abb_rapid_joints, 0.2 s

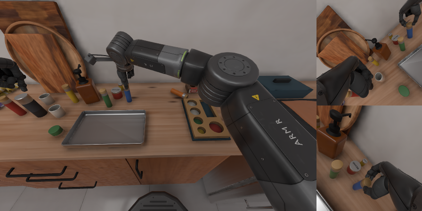R joints 113 -9 -93 55 -102 68 -131, 598 168 109, 0 0 -100, 94 34 0, 22, tips 15 27 124, 24 65 126, 6 64 125, -10 40 59, -21 40 54. L joints 102 83 -59 97 89 -89 9, 448 479 193, -1 0 -100, -100 9 1, 0, tips 21 -44 80, 17 -48 125, 6 -44 75, -10 -40 66, -22 -39 60. Torso joints 206. Base. Head 0 37. Camera 145 4 412, 71 0 -70, 0 -100 0
T_ROB_R: MoveAbsJ [112.6,-9.4,-93.2,55.1,-101.6,68.0,-130.5], vmax, fine, tool0;
T_ROB_R: g_MoveTo 22.1;
T_ROB_R: Set_thumb [15.3,27.2,124.1];
T_ROB_R: Set_index [23.8,64.7,125.5];
T_ROB_R: Set_middle [6.4,63.9,125.1];
T_ROB_R: Set_ring [-9.7,40.2,59.1];
T_ROB_R: Set_little [-21.3,39.9,53.6];
T_ROB_L: MoveAbsJ [102.1,82.9,-58.6,96.7,89.0,-89.4,8.6], vmax, fine, tool0;
T_ROB_L: g_MoveTo 0.0;
T_ROB_L: Set_thumb [21.0,-44.4,80.1];
T_ROB_L: Set_index [17.2,-47.8,124.5];
T_ROB_L: Set_middle [6.1,-43.8,74.7];
T_ROB_L: Set_ring [-10.0,-40.3,66.1];
T_ROB_L: Set_little [-22.2,-39.0,59.7];
Set_torso [205.9];
Set_base [0.0,0.0,0.0];
Set_head [0.0,37.2];

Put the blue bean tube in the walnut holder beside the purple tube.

T_ROB_R: MoveAbsJ [112.8,-9.5,-93.1,54.8,-101.5,68.2,-130.8], vmax, fine, tool0;
T_ROB_R: g_MoveTo 7.4;
T_ROB_R: Set_thumb [16.3,39.3,121.1];
T_ROB_R: Set_index [22.8,58.0,123.6];
T_ROB_R: Set_middle [6.3,59.2,123.3];
T_ROB_R: Set_ring [-9.7,41.2,56.5];
T_ROB_R: Set_little [-21.3,41.0,51.6];
T_ROB_L: Set_thumb [21.0,-44.5,80.2];
T_ROB_L: Set_index [17.6,-47.5,124.2];
T_ROB_L: Set_middle [6.1,-43.7,74.6];
T_ROB_L: Set_ring [-9.6,-40.5,66.0];
T_ROB_L: Set_little [-22.7,-38.4,60.1];
Set_base [0.0,-0.1,0.0];
